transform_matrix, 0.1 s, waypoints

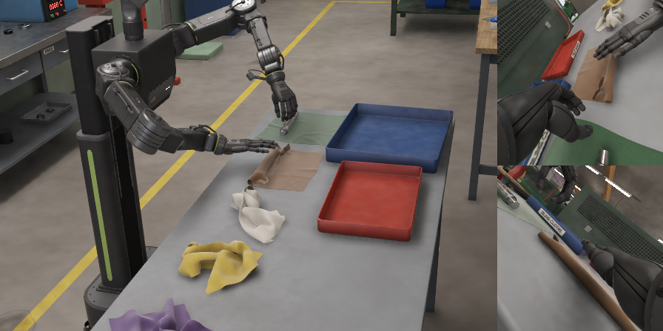R 473 -91 830, 50 17 -85, 80 29 53, 25, tips 46 87 62, 22 121 81, 3 129 86, -15 121 82, -34 101 74. L 509 103 913, 0 0 -100, -71 71 0, 25, tips 13 -20 104, 17 -58 105, 4 -58 105, -11 -59 102, -23 -61 92. Base. Camera 1103 -1980 1757, -30 86 -43, 95 30 -5
right matrix: -0.335 0.798 0.502 0.473 0.942 0.286 0.174 -0.091 -0.005 0.531 -0.847 0.830; gripper: 0.025; thumb: 0.046 0.087 0.062; index: 0.022 0.121 0.081; middle: 0.003 0.129 0.086; ring: -0.015 0.121 0.082; little: -0.034 0.101 0.074
left matrix: -0.709 -0.705 -0.001 0.509 -0.705 0.709 -0.002 0.103 0.002 -0.001 -1.000 0.913; gripper: 0.025; thumb: 0.013 -0.020 0.104; index: 0.017 -0.058 0.105; middle: 0.004 -0.058 0.105; ring: -0.011 -0.059 0.102; little: -0.023 -0.061 0.092
base: 0.000 0.000 0.000

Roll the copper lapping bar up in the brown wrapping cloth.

right matrix: -0.336 0.801 0.495 0.474 0.942 0.289 0.173 -0.088 -0.005 0.525 -0.851 0.810; gripper: 0.024; middle: 0.003 0.129 0.085; ring: -0.015 0.121 0.081; little: -0.033 0.103 0.072
left matrix: -0.707 -0.707 -0.001 0.509 -0.707 0.707 -0.001 0.103 0.002 0.000 -1.000 0.913; middle: 0.004 -0.059 0.105; little: -0.023 -0.060 0.092
base: 0.000 0.001 0.001
